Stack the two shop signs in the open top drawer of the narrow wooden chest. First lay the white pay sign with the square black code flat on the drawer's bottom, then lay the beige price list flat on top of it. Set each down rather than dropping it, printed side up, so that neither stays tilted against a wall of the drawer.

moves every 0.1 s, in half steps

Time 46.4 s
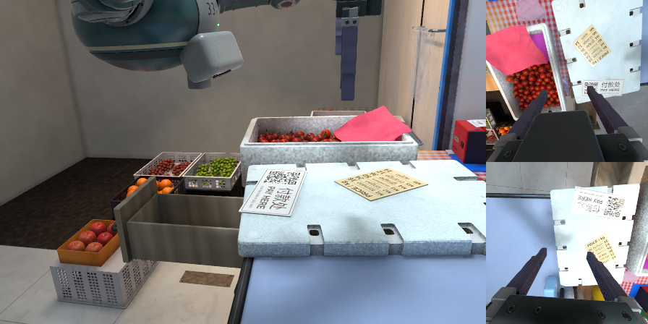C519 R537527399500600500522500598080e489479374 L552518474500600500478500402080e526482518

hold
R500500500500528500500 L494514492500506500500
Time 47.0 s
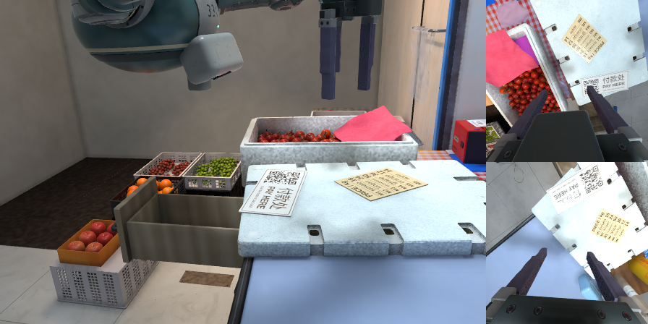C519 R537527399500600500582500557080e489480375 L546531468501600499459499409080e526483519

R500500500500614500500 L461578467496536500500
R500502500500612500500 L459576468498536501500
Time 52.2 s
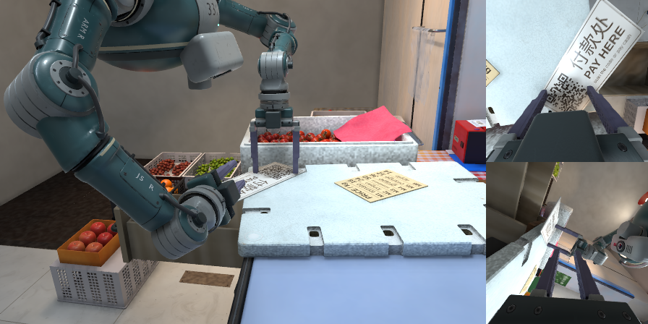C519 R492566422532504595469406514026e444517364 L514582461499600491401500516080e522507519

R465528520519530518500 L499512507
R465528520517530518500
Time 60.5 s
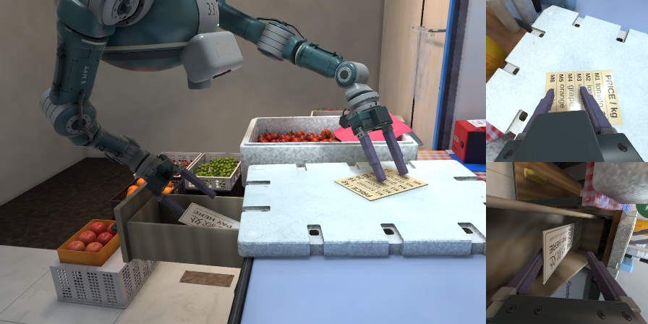C519 R470607465575563483562423486080e415534432 L574580440527582449411500454052e519512506

R500548500505500520500 L498520501503500501500
R500550500505500520500 L482516504505504502500
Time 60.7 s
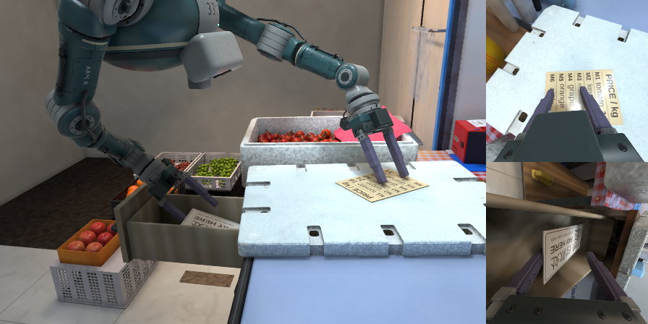C519 R471612465571569484567427485080e417535433 L574581439526582449411500454052e519513504

R498548501505500520500 L459512508509508505500
R492542502506500522500 L433512513515514509500e505492535
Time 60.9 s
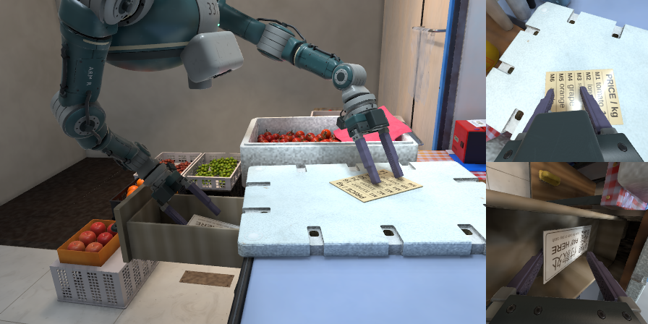C519 R471617464566574485572433484080e419536434 L570581440524584451410500457052e519513507

R488532503506500522500 L414512520520518510500e508488536
R485520505505500520500 L404512522520520510500e506488537
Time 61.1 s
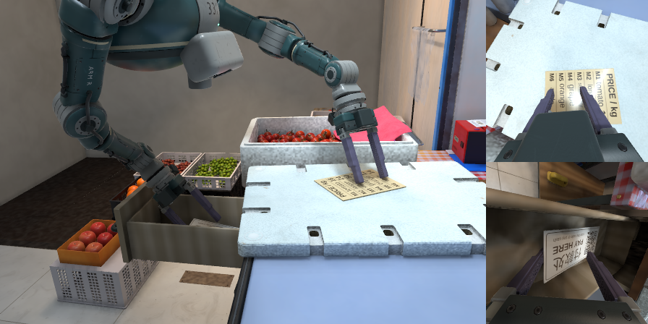C519 R470620465560579486577438482080e420536434 L561581441518588455407500463052e520511511

R478512506504500518500 L403512523522520510500
R477506506504500518500 L403512523522520510500
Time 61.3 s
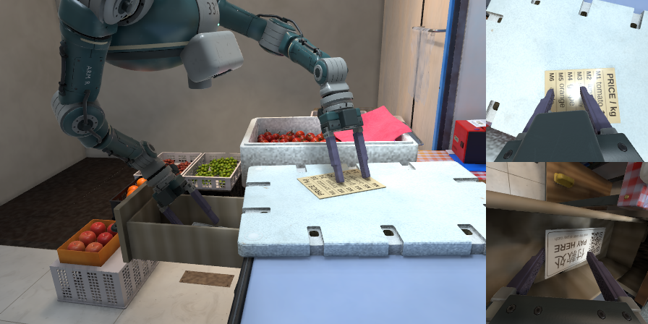C519 R468621465555583488581444482080e419535434 L552581443513591460405500469052e521510514

R478506504503500516500 L403512523521522508500
R480506505504500514500 L403512523523522507500
